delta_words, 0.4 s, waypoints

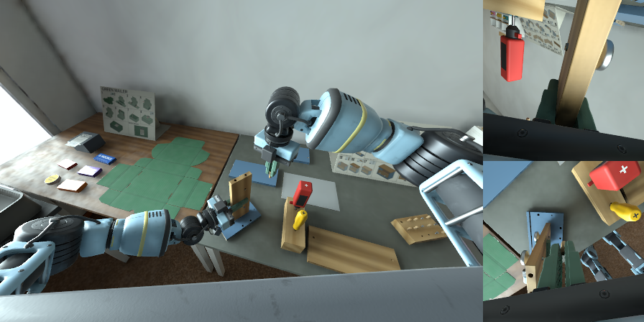R 92 373 334, 0 100 0, 78 0 -63, 6. L 6 528 335, 83 -2 56, -56 0 83, 16. Base. Head -3 45. Camera 1423, 0 70 71, 100 0 0

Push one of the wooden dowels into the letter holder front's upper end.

R left 74 up 15 away 6 tipaway 0 close 6 L down 1 tipaway 0 close 16 B500500500
